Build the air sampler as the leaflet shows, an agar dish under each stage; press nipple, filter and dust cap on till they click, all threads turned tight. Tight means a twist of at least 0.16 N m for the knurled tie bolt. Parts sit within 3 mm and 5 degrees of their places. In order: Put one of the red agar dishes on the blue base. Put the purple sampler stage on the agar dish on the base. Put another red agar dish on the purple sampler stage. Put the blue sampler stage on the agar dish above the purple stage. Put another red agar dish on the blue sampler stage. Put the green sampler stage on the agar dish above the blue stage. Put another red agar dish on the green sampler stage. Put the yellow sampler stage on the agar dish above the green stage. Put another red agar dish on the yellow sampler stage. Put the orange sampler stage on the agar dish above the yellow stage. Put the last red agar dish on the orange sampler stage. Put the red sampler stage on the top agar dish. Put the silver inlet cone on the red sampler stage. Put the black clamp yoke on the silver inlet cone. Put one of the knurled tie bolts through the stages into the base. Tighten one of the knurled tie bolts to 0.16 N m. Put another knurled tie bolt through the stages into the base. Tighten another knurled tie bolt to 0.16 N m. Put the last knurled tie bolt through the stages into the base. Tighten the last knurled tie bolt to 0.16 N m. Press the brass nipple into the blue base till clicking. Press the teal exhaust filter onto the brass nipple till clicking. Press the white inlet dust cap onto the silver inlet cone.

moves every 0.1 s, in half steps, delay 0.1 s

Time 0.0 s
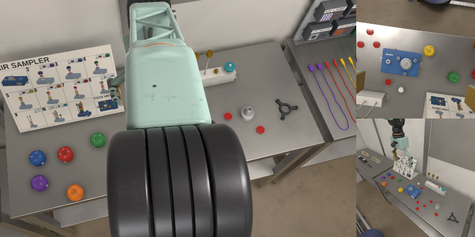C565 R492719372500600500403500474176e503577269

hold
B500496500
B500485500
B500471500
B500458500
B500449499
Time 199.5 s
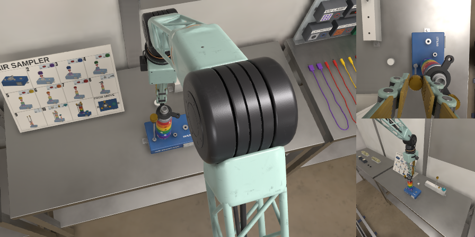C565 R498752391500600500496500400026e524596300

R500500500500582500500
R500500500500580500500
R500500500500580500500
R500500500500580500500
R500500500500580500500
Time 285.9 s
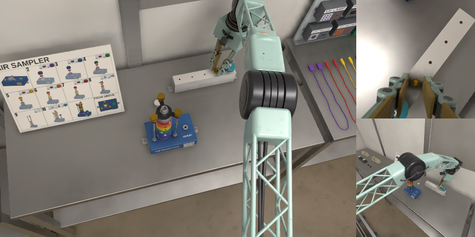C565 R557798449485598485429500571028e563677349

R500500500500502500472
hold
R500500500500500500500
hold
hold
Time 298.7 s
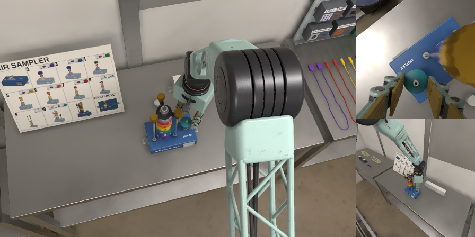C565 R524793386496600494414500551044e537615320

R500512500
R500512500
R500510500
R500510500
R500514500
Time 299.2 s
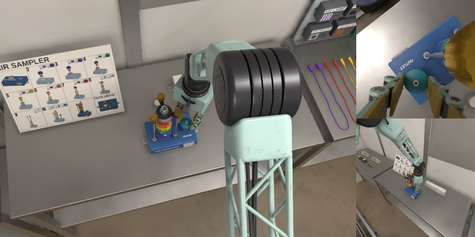C565 R524795386497600494414500551044e537617321

R500518500
R500520500
hold
hold
hold
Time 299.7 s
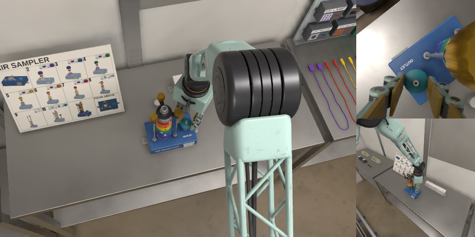C565 R524795386497600494414500551044e536617321

R500514500
R500508500
hold
hold
R500500500
hold
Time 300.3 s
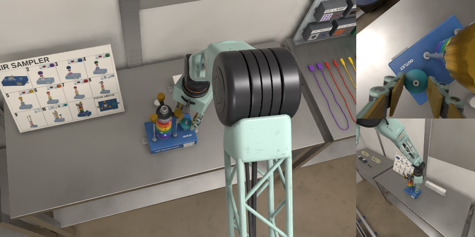C565 R524795386497600494414500551044e536617321

hold
hold
R500500500500500500510
hold
hold
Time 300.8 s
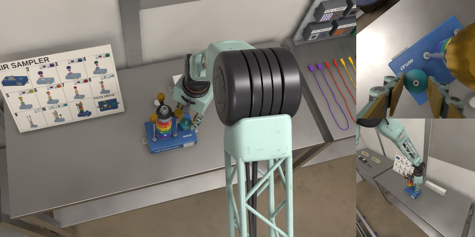C565 R524795386497600494414500551048e537617321

hold
hold
hold
R500488500
R498474502
R497452505500496500500
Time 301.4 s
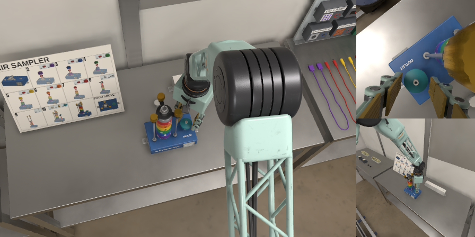C565 R524793386497600494414500551054e537615319

R490444512500492500486
R469460532500478500500
R449490556502462498500
R434516573504452497500
R430524575504446497500
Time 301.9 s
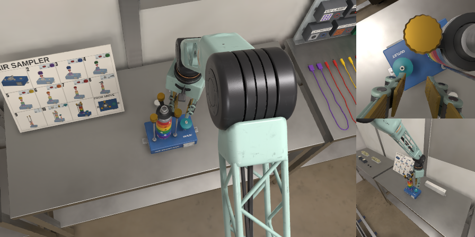C565 R514786396499600495404500527040e530617320

R428526578506446499500
R426530578508446501500
R433536571509450503500
R440548563509456503500
R463570541507472503500
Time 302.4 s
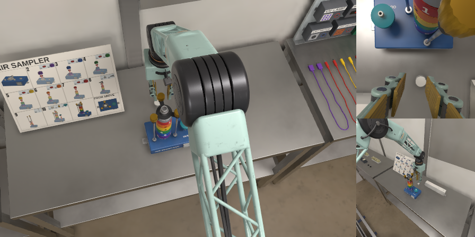C565 R497794415501600497402501480040e518635329

R483576517507488503500
R495562505507496503500
R498540502
R500518500
hold
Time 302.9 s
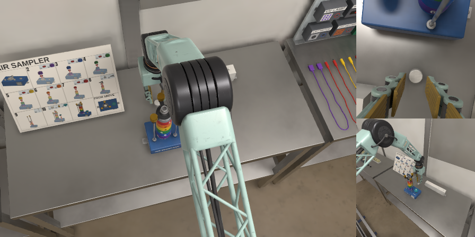C565 R494808418500600499403500474040e516644333

hold
hold
R500510500
R500520500
R500528500
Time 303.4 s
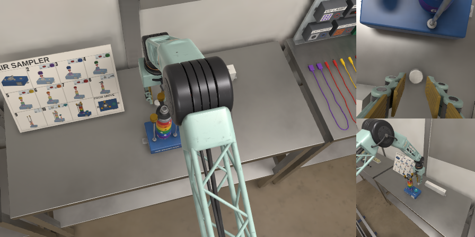C565 R494810418500600500403500474041e516645334

R500528502
R500522500
R500518500
hold
hold
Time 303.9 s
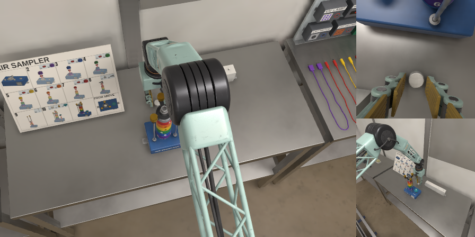C565 R494815418500600500403500474040e516649335

hold
R500500500500500500477
hold
hold
hold
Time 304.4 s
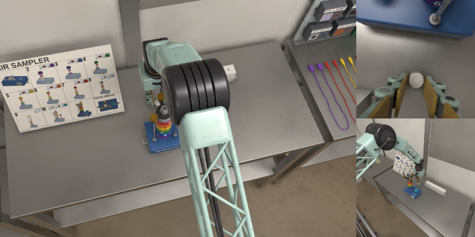C565 R494815418500600500403500474028e516649335

hold
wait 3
R500482500
R500460500
R500426498
R500404498
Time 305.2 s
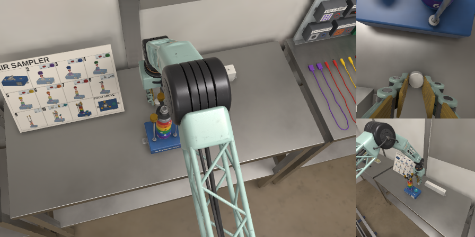C565 R494809418500600501403500474028e517642333

R501388496
R501386496
R501388494
R500386490
R502384487
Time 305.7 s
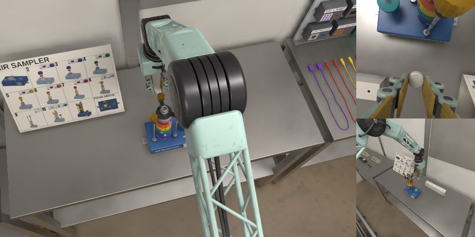C565 R495780416500600501403500474028e519623322

R503386483
R504388477
R505392469
R508400452
R511416437
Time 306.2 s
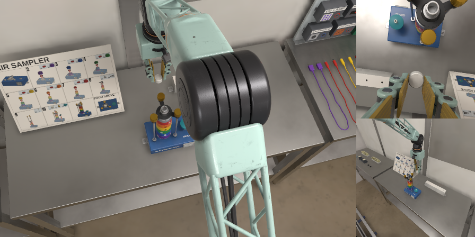C565 R496750410500600502403500474028e523605308

R516456416
R519494403
R518518405
R516522416
R510522439
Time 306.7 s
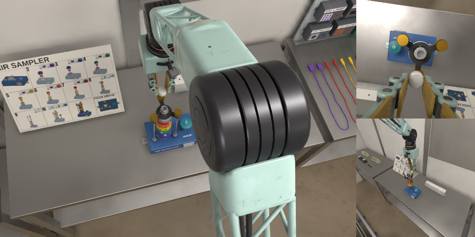C565 R500744388500600502403500474028e526590293

R506520464
R503512485
hold
hold
hold
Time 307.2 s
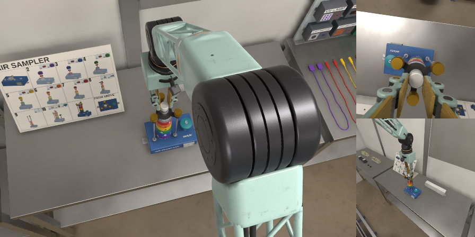C565 R501748381500600500403500474028e526589292

R500506502
R500512502
R500516500
R500514500
R500514500
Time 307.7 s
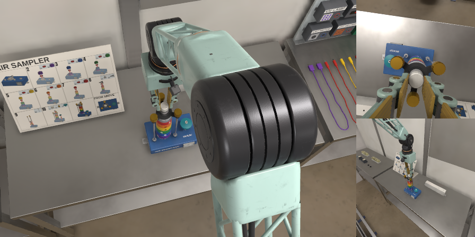C565 R501750381500600500403500474028e525590293

R500514500
R500514500
R500512500
R500512500
R500512500
